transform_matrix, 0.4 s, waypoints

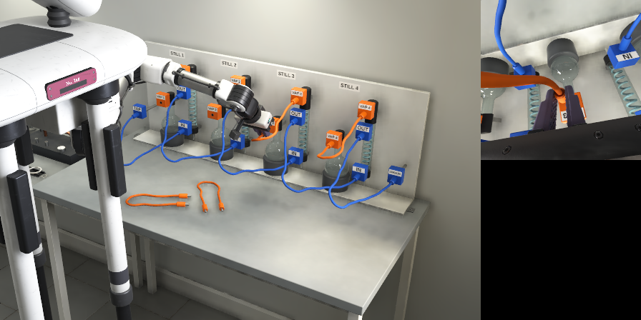R 791 -199 196, 66 0 -75, 1 100 0, 14. Base. Camera -814 -1066 999, 77 46 -44, 51 -86 1
matrix: -0.750 0.008 0.662 0.791 0.007 1.000 -0.004 -0.199 -0.662 0.001 -0.750 0.196; gripper: 0.014
base: 0.000 0.000 0.000

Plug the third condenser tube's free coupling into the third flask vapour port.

matrix: -0.750 0.008 0.662 0.807 0.007 1.000 -0.004 -0.191 -0.662 0.001 -0.750 0.196; gripper: 0.000
